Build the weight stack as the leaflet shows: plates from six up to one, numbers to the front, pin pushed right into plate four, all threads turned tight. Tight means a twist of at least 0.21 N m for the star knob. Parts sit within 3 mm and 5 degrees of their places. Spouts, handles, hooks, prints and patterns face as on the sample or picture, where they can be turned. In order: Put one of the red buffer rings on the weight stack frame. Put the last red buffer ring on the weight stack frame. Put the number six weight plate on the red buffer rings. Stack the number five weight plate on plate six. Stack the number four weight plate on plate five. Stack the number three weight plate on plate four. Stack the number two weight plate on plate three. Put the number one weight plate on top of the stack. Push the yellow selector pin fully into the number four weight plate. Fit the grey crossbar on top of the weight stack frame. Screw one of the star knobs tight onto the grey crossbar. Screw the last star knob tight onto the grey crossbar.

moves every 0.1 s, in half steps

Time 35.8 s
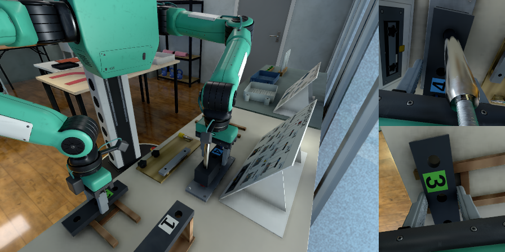C532 R443612326496600494583500444045e366509318 L524600360504600506417500556059e550516441

R499476502 L499476502
R505450504e495476502 L500452504
R527420512e511464500 L500424506e503454503
R549396524 L506410513
R571400533 L524428539
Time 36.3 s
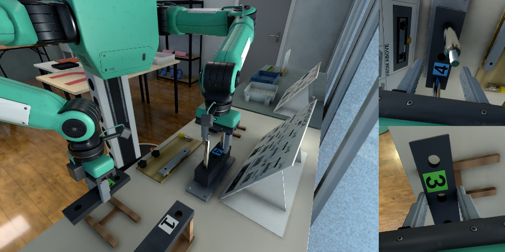C532 R448599328495600494582501443045e367503318 L525586360504600506417500556059e552507443

R587418537 L543460567
R592430539 L557484583500500500500
R592428540e588470499 L558494590
R587428541e592470504 L550502595
R587430541e593470509 L540506598
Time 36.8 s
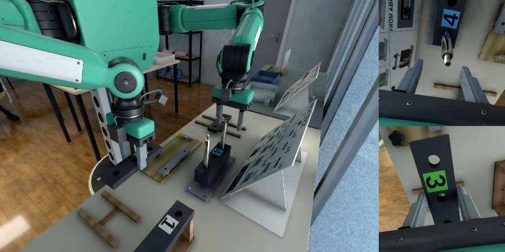C532 R471582337495600494583501444045e389496317 L538581381504600506417500556059e564502464

R588432539e591468515 L526516602
R589432537e589470518 L513524603
R590438540e590474523 L502528603
R591444542e595482527 L496530603
R595454544e597488532 L494530602
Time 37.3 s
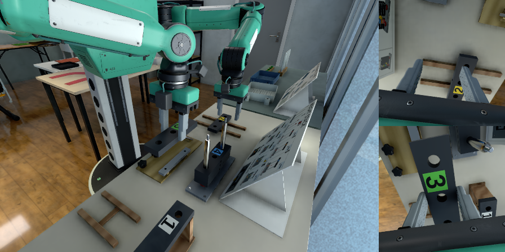C532 R496567347495600494582500443045e413489322 L542588409504600506417500556059e572503488

R595462542500498500500e599490539 L495530600
R595472542e595498542 L495530599
R590480540e588504544 L496528590
R569486532499500497500e570508537 L496520569
R545490521e548510526 L495514547
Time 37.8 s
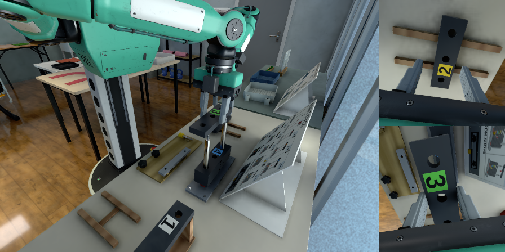C532 R522563358495600494583500444045e437489332 L541596433503600506417500556059e573506510

R517492506e523504513 L496504522
R501490498e509500505 L495498507
Re503496503
hold
hold
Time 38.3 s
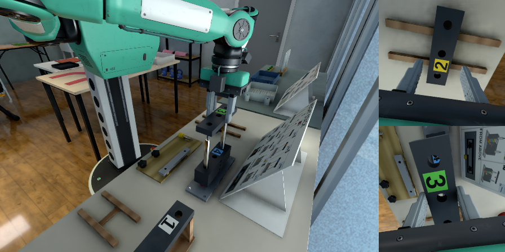C532 R524563359496600494583500444045e439489334 L541597436503600506417499556059e573507512

R497490503
hold
R496490500 L496498499
R494490498
L496498499
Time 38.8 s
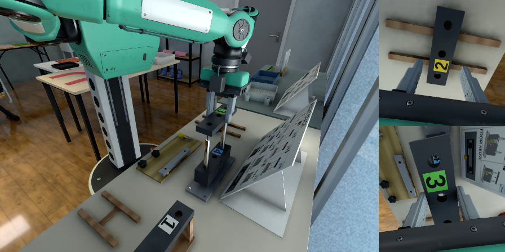C532 R524563359496600494583500444045e439489334 L541597436503600506417499556059e573507512

hold
hold
hold
R496504500 L497498501
R496520500
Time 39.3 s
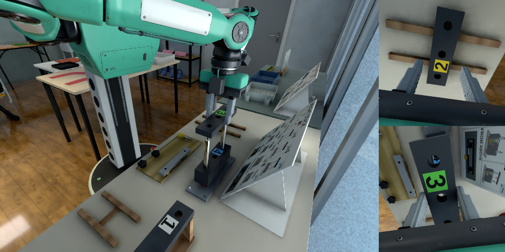C532 R524566359496600494583500444045e439489333 L541597436503600506417499556059e573507512

R496532500
R498530499
R497534501
R497540501 L497500501
R497560501 L497512501
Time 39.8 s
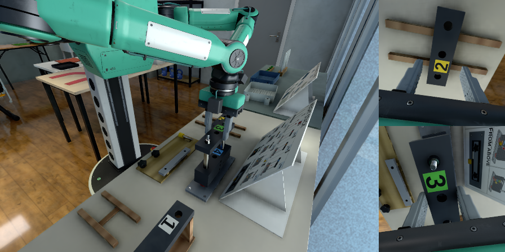C532 R524577358496600494583500444045e441496333 L541597436503600506417499556059e573507512

R496572500 L497530501
R497566501 L497548501
R497548503e512526507 L497556501
R496530500 L497548501
R496512500 L496532500
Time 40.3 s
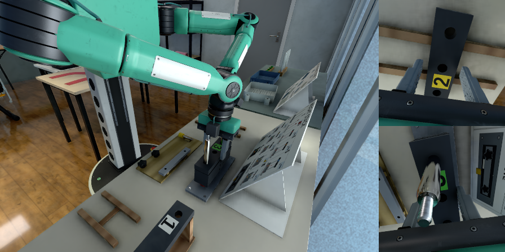C532 R524595358496600494583500444045e443506334 L541609436503600506417499556059e573513509

R496500500 L496514500
hold
hold
R497502501500500500514 L497500501500500500473
hold
hold
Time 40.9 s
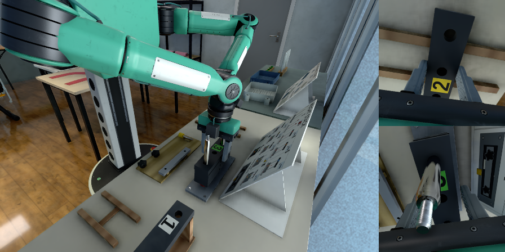C532 R524596358496600494583500444059e444506334 L541612436503600506417499556045e573515508

hold
hold
R496494500 L498494499
R496478500 L498478499
R496456499 L497454497e501476503
R493430495 L492422480e502460490
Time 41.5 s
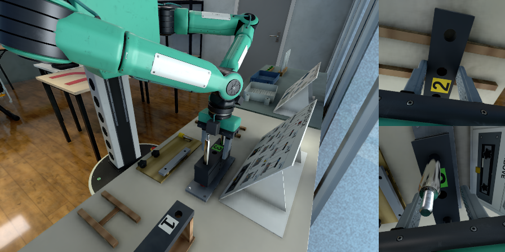C532 R524592358496600494583500444059e443504334 L541609436503600507417499556045e573513509

R485418484 L487396459
R465444455 L483400436
R447480425 L481414420
R438500413 L479426413
R441500412 L480426416e490466424
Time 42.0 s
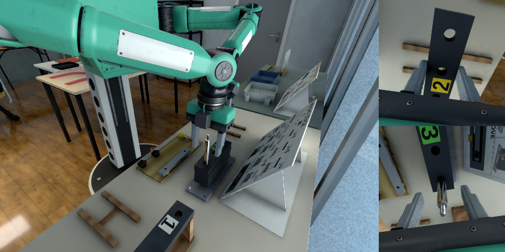C532 R514581344496600494583500444059e429498326 L537588419503600507417499556045e573504495

R444496415e441496474 L479424418e486466424
R447492414 L479424420e483468425
R451490409 L479426420e480472427
R456490407 L481430418e477476425
R459488404 L481434414e472476421
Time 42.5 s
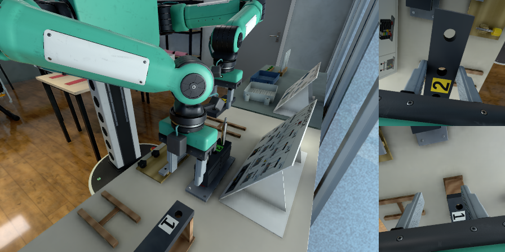C532 R502580322496600494583500444059e413497320 L533572399503600507417499556045e568495476

R460490406 L478440411e466476419
R461490409 L477452408e461486415
R465488417 L478464404e456496411
R472490436 L478482404e452504412
R482492461 L480492411e452512418
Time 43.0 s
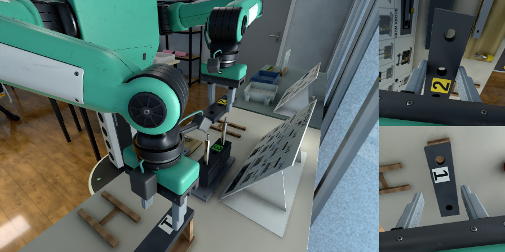C532 R491578296496600494583500444059e405498318 L526562370504600507417499556045e557493453

R491494484 L484498434e460510440
L490498458
L497494484
hold
hold
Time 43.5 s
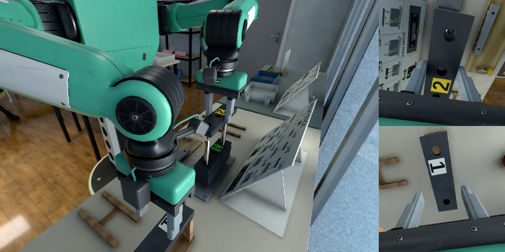C532 R490577294496600494583500444059e404498318 L524563359504600506417500556045e551494444

hold
L499490504
hold
R500496504 L500490506
hold
R500494504
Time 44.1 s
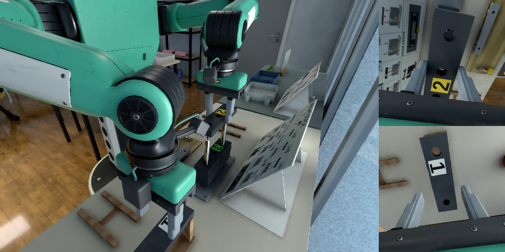C532 R490577294496600494583500444059e404498318 L524564359504600506417500556045e551494444

L499488504
hold
hold
L500502504
L500518504
L500528504
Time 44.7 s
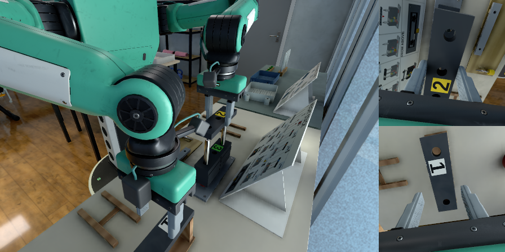C532 R490577294496600494583500444059e404498318 L524567360504600506417500556045e552496444

L499530502
L499530504
R499500504 L499534504
R499512504 L499548504
R499530502 L499558504
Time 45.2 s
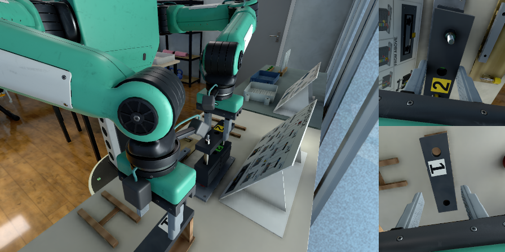C532 R490578294496600494583500444059e404499318 L524579360504600506417500556045e551503443

R501548503 L499554504
R499556502 L500538504
R499546504 L500524504
R499530504 L499512504
R499512504 L499500504
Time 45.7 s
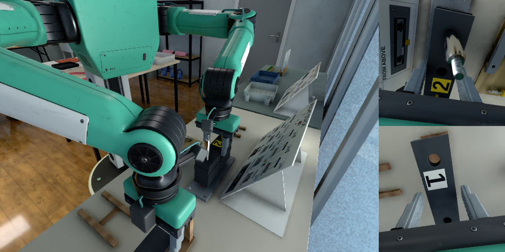C532 R491591294496600494583500444059e407505318 L524592360504600506417500556045e551510442

hold
hold
hold
R501498503500500500473 L499502504501500498514
hold
hold
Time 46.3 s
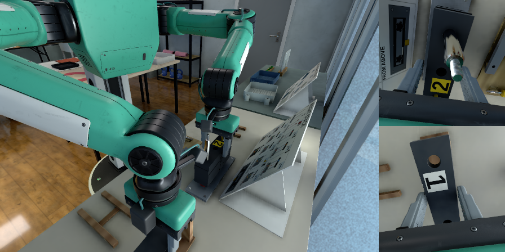C532 R491592294496600494583500444045e407506318 L524592360504600506417500556059e550510441

R499498502
L501498503
R499494502 L501494503
R499478502 L499478504
R499452502 L495460509500504500484
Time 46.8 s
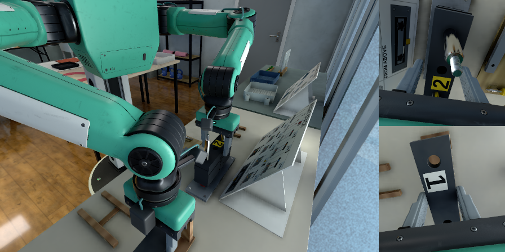C532 R490591293495600495583501444045e407505318 L524590360504600507417500556057e551509442

R500414504 L482454536503522497500
R501386513 L469460565507542492500
R505382538e494448504 L461478582511556489500e508462512
R508402565e500452506 L458496585512564485500e506470507
R512436588e504464506 L456508584510566485500
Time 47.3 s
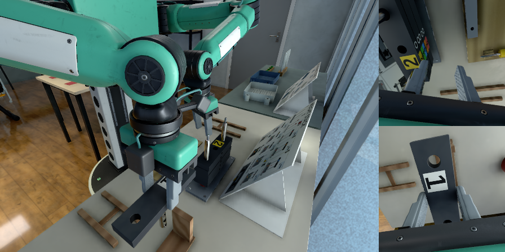C532 R491568303496600494583500444045e403494318 L515584377518598509451501587043e554500446

R514464601e515480506 L457514582510564485500
R515474608e519482507 L457518580508564484500
R513474607e527486508 L459520576504564482500
R515474608e531484509 L457528576501564481500
R520474606e540484513 L458532572501564481500
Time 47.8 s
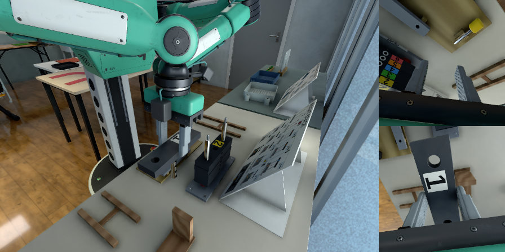C532 R496565331496600494583500444045e407489320 L504590398537593496510500599043e553496446

R532476604e555484518 L460534568498562482500
R545480598e568488523 L462534563497556486500
R560482586e578496527 L472526547497542490500
R572484576e587498535 L481516534496528492500
R580488560e590502540 L489506517498514495500
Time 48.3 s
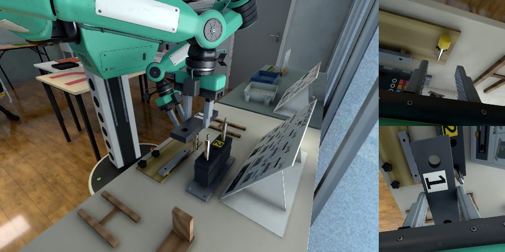C532 R511563353496600494583500444045e425487326 L496597411541588477549500587043e549497441

R581488545e586506543
R564488528e564508534
R543488516e544506525
R519488507e523504513
Re509500505
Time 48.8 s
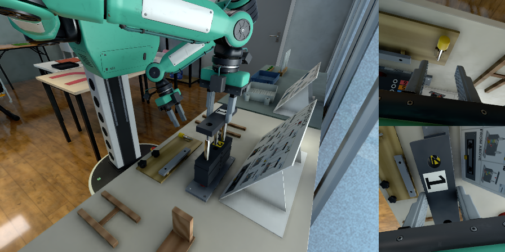C532 R524563359496600494583500444045e440488334 L496597411541588477550500587043e549497440

hold
hold
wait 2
L499500502
R497488501
L499498502
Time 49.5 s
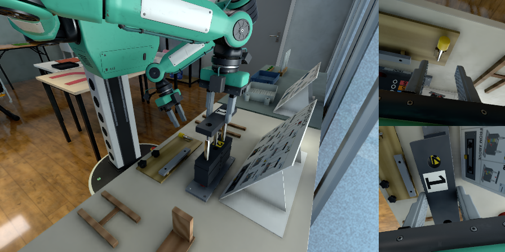C532 R524563358496600494583500444045e439488334 L496598411541588477550499587043e549498440

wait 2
L497498501
R497496501
R497512501
R497524503
R499530504
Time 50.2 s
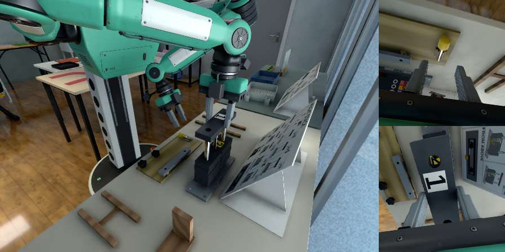C532 R524568358496600494583500444045e440491333 L496598410541588477550499587043e549498440

R499536502 L499504504500502500500
R497542501 L497518503500508500500
R497546501 L497536501500512500500
R497548503 L497556501500510500500
R497540501e513528505 L497558501500506500500
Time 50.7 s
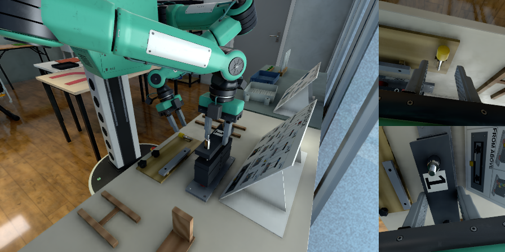C532 R524583358496600494583500444045e442499333 L496606410539588475555499583043e548503439

R499524502e512514507 L497542503
R497506503e511506506 L497524503
R497494503e506506502
Re502504501 L499500502
hold
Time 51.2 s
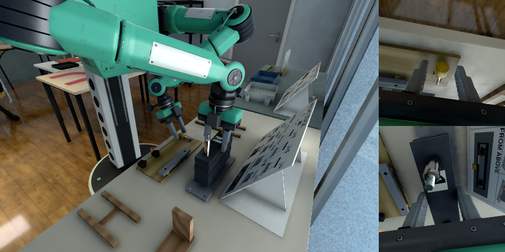C532 R524587358496600494583500444045e443501334 L496612411539588474556499583043e547508438

hold
R497502501500500500514 L500498500500500500466
R497500501
hold
hold
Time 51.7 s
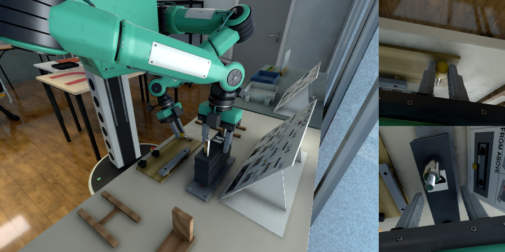C532 R524588358496600494583500444059e443502334 L496612411539588474556499583019e548508438

hold
R499496502
R497478501498498499500
R490460503498494499484 L499496502
R463454508500478500500 L497484501
R432458511503460499500 L498468499
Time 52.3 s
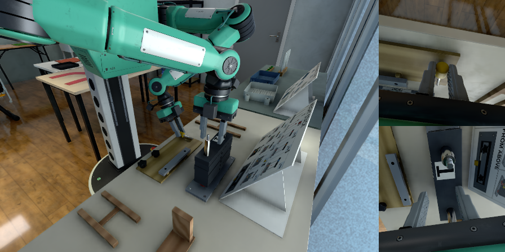C532 R519580359497600493589500454043e439497332 L496610411539588474556499583019e548507438

R409474509503448499500 L500458487
R400490505502440501500e420484462 L504458472
R402498489502434501500e413490463 L509464454
R407498470502434501500e406498465 L511468442
R415500447504434501500e399506467 L512478432
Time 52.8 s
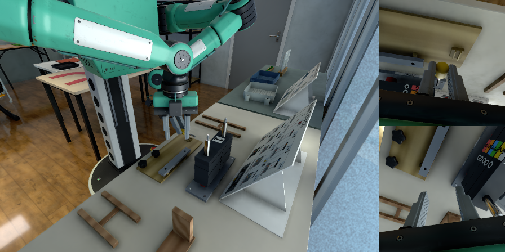C532 R493578356501600495599500511043e416493322 L498601399539588475556499583019e548499439

R424500433504436501500e403506474 L512490428
R432500426501438503500 L515496426
R437498423501440503500 L513496430
R438496421501440503500 L513494437
R436498421501438503500 L510494444497498501500
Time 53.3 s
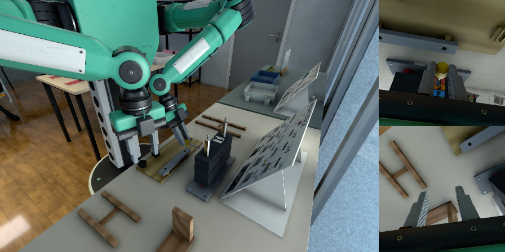C532 R475578334501600498577500564043e389495317 L502600380539588475556499583019e544497435

R437498423499438502500e425504500 L509496459
R437498423499440502500e428502503 L507496470
R440496426499442502500e438506505 L504496484
R444498432501446503500
R457498448499458502500
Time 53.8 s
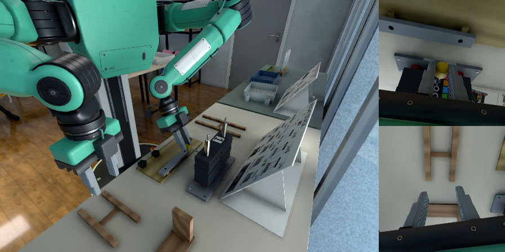C532 R458578314501600500534499594043e370497318 L503600374539588474555500583019e543498434

R472498466499472502500
R487496484499486502500
hold
hold
hold
hold
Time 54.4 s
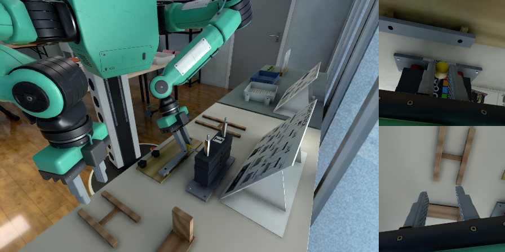C532 R456578311500600500525500597043e366498318 L503600374539588474555500583019e543498434

hold
R500498504
R502498505
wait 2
R499498502
L501498503
L508498496
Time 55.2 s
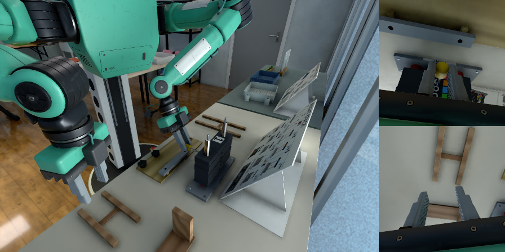C532 R456578311500600500525500597043e367498318 L503600374539588474555500583019e543498434

L516496491
L519496490
L518498492
L518498492
L519498490
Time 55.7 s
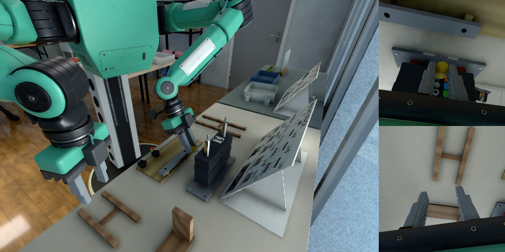C532 R456578311500600500525500597043e367498318 L508600371539588474555500583019e544498435

L521498489
L527498484
L530498481
L532498482
L530498483
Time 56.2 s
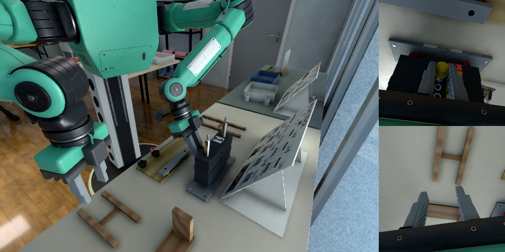C532 R456578311500600500525500597043e367498318 L514600367539589475555500583019e545498437

L525498486
L521496489
L519496490
L513496494
L513496494499500497500
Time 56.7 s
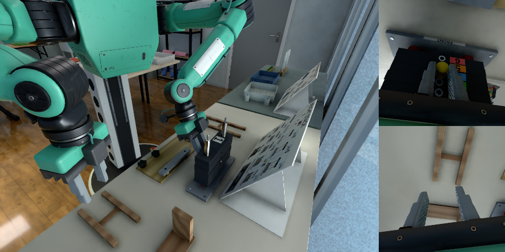C532 R456578311500600500525500597043e367498318 L517600364538589475556500583019e546499437

hold
hold
L516496491
L519496490
L519496490
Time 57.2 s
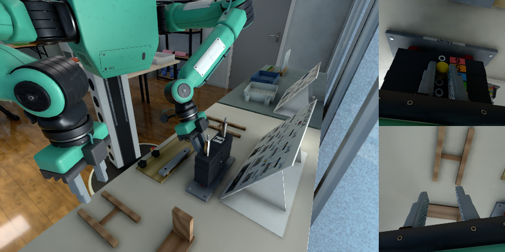C532 R456578311500600500525500597043e367498318 L517600364537589476556499583019e546499437

hold
hold
L514496492
L510496495
L505496498e492494493
L502498501497500497524
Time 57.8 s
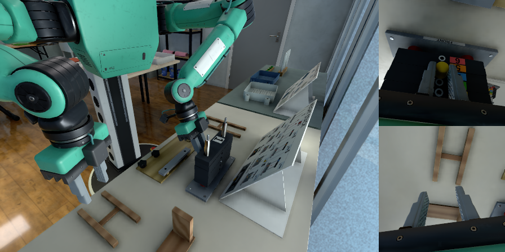C532 R456578311500600500525500597043e367498318 L517600364538589475556499583019e546498437

L499498502497500497500
hold
hold
L499496504
hold
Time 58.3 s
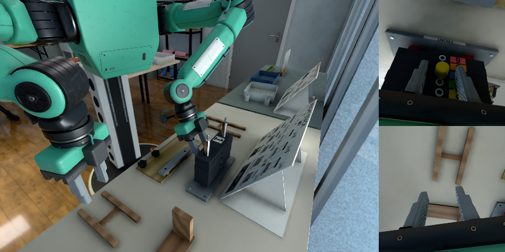C532 R456578311500600500525500597043e366498318 L517600364539588474556500583043e545497437

L499494504
L493480508
L482462515500496500500
L470452519501480503500
L459456519502462505500
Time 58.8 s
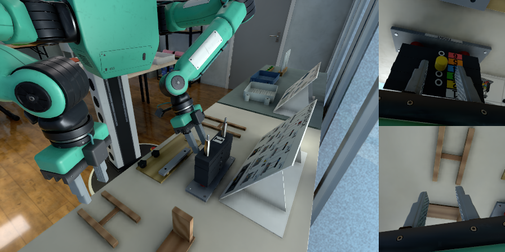C532 R456578311500600500525500597043e366498318 L513593367540589477550500586043e545493437

L462476511502446507500
L468500505503436510500
L471512504502432511500
L466514505500430511500
L466514505499430508500
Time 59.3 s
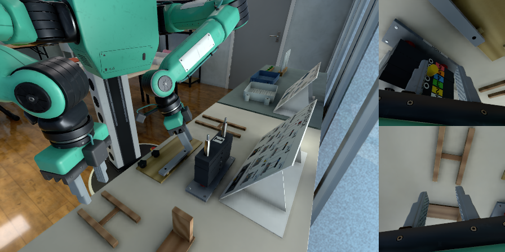C532 R456578311500600500525500597043e366498318 L504592368538592503494500600043e538499430

L465512502497432509500
L466512500497432509500
L466512500495432509500
L468514501493434508500e489526489
L468512499493438508500
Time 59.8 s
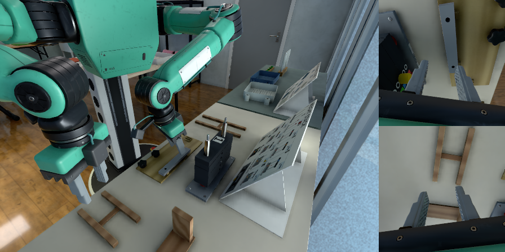C532 R456578311500600500525500597043e366498318 L495596368523595520435500576043e534508426

L475506497494452504500
L483504500497468503500
L491502501497484501500
hold
hold
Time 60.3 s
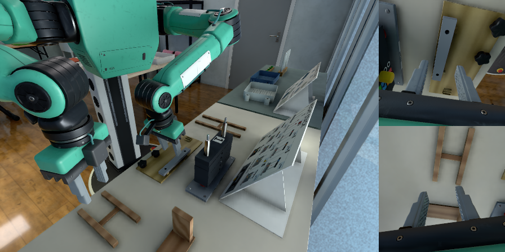C532 R456578311500600500525500597043e366498318 L491598367515596522417500556043e534511425

hold
L501498503
L503498503
hold
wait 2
L499514502
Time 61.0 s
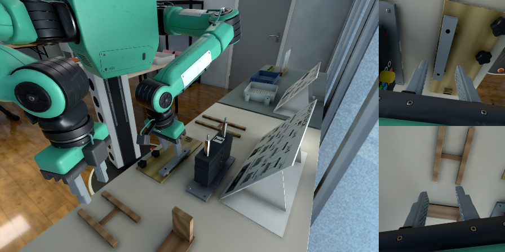C532 R456578311500600500525500597043e366498318 L491598367515596522417500556043e534511426

L499530502
L499548502
L499556502
L501548503
L499532504
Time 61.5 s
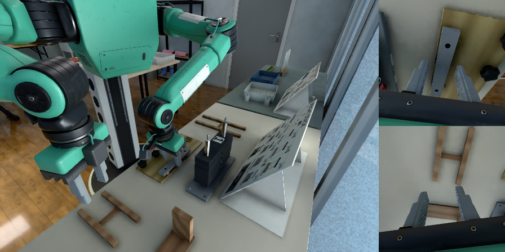C532 R456578311500600500525500597043e366498318 L491610367515596522417500556043e532518425

L499516504
L499504502500500500468
hold
L499500502
hold
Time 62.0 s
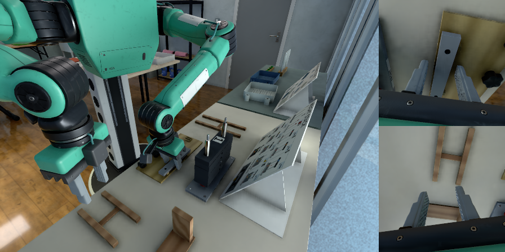C532 R456578311500600500525500597043e366498318 L491612367515596522417500556043e531520424

hold
hold
L501494503
L501478503
L501458503
